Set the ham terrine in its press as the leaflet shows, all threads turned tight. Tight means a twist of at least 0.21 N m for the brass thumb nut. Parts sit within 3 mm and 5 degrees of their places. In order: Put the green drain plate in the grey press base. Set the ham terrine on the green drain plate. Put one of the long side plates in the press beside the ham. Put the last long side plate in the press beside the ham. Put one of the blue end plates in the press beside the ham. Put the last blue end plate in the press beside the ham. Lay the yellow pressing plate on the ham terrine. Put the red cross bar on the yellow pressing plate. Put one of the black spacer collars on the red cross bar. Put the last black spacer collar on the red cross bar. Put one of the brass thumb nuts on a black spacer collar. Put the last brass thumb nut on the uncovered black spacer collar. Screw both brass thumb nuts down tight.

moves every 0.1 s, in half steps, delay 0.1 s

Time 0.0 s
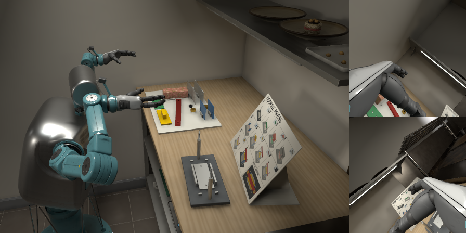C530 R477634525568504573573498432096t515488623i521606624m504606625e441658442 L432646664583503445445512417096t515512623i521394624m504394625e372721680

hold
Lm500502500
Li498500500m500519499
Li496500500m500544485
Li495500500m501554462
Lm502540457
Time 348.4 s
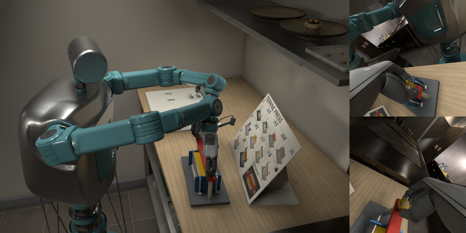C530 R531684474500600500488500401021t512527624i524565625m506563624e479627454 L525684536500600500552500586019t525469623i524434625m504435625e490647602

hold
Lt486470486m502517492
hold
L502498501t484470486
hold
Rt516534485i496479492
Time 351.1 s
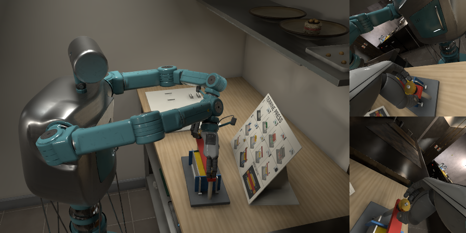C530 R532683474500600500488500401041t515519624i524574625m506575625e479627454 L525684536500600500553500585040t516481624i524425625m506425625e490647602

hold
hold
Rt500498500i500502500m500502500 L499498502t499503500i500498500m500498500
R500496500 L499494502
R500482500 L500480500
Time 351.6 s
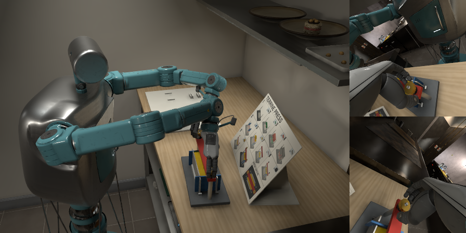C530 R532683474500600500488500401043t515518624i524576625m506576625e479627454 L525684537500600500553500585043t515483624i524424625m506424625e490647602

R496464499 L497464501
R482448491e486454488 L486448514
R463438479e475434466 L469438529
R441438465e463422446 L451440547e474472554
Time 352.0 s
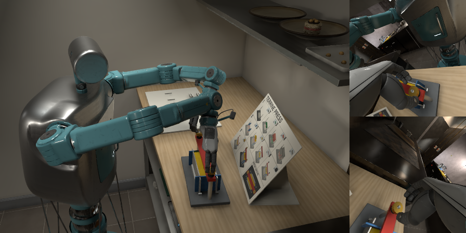C530 R528673472500600500488500401044t515517624i524576625m506577625e476618451 L522674540500600500553500585045t515483624i524424625m506423625e488643605

R427448456e453420436 L439446560
R429456456e450428443 L441456560
R440464463e454442458 L449464551
R458474475e463458474 L467474534
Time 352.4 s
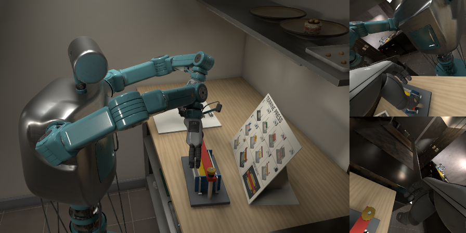C530 R514663463501600500488500401044t515517624i524576625m506577625e466603439 L510664551501600500552500585045t515483624i524424625m506423625e480639618

R474482483e477474488 L481482520
Re490488498 L492490510
hold
R500500500 L500500500
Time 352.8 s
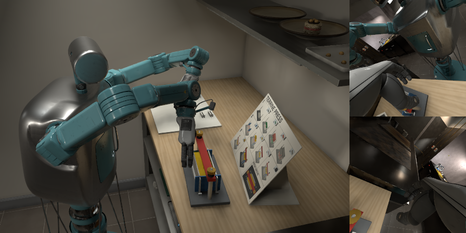C530 R511661461500600500488500401044t515517624i524576625m506577625e463599437 L507661554500600500553500585045t515483624i524424625m506423625e479638621

hold
hold
hold
hold
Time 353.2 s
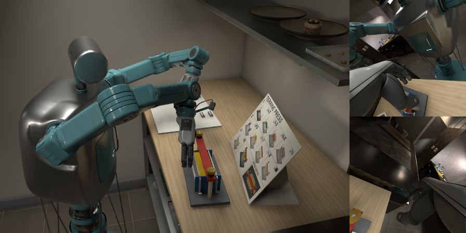C530 R511661461500600500488500401044t515517624i524576625m506577625e463599437 L507661554500600500553500585045t515483624i524424625m506423625e479638621

hold
hold
hold
hold
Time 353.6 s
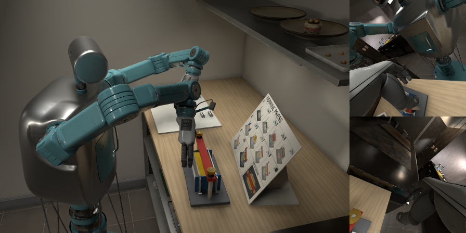C530 R511661461500600500488500401044t515517624i524576625m506577625e463599437 L507661554500600500553500585045t515483624i524424625m506423625e479638621

done
